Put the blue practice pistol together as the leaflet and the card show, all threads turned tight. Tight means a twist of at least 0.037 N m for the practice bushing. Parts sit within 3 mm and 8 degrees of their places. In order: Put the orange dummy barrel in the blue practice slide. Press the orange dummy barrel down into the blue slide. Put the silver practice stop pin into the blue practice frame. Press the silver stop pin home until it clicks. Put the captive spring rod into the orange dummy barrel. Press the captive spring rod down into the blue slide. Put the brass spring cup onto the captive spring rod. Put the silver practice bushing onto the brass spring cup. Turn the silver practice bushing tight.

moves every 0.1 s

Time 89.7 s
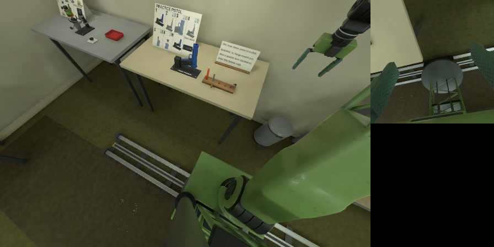C563 R652605373500600500589500454104e602472295 E528563

hold
R500497500
R500492500
R500488500
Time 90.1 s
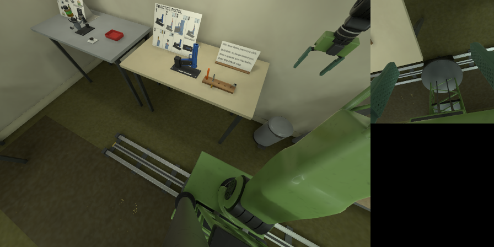C563 R652602373500600500589500454104e601472294 E528563

R500488500
R500492500
hold
hold
hold
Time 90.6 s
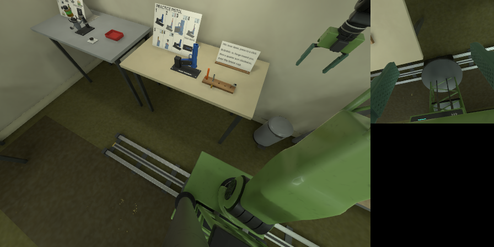C563 R652599373500600500589500454104e600471293 E528563

B500498503
B500494512
B500489524
B500483536
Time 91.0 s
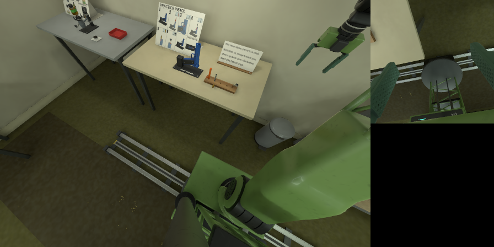C563 R652599373500600500589500454104e600471293 E528563

B499477546
B498472555
B497468563
B494465569
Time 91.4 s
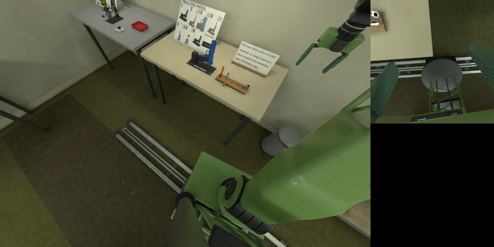C563 R652599373500600500589500454104e600471293 E528563

B492463573
B491462575
B488462576
B485464574
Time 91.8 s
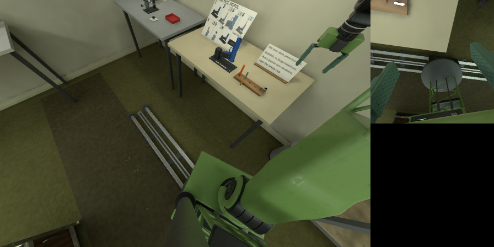C563 R652600373500600500589500454104e599471292 E528563

B484467571
B485471565
B485475558
B486479550
